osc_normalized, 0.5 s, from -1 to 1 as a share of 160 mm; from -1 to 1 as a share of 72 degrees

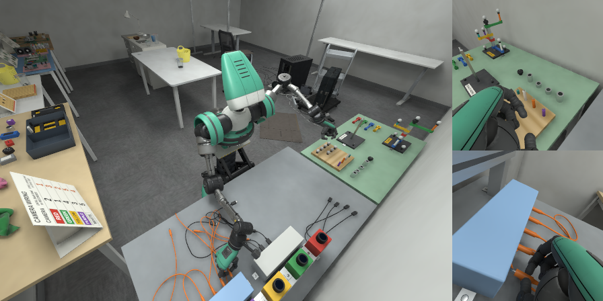R 604 -474 822, 24 -2 -97, -8 -100 0, 0, tips 19 35 107, 19 54 108, 7 45 62, -10 43 56, -22 42 51. L 440 470 990, 44 -20 -88, -42 -91 0, 14, tips 17 -27 107, 17 -68 108, 6 -43 74, -10 -40 66, -21 -39 59. Base. Camera 774 -646 1748, -58 46 -68, 61 79 2

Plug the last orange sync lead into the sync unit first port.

[0.031, 0.000, -0.002, 0.000, 0.003, 0.000, 1.00, 0.000, 0.000, 0.000, 0.000, 0.000, 0.000, 0.000, 0.000, 0.000, 0.000, 0.000, 0.000, 0.000, 0.000, 0.000, 0.000, 0.000, 0.000, 0.000, 0.000, 0.000, 0.72, 0.000, 0.000, 0.000, 0.000, 0.000, 0.000, 0.000, 0.000, 0.000, 0.000, 0.000, 0.000, 0.000, 0.000, 0.000, 0.000, 0.000, 0.000]
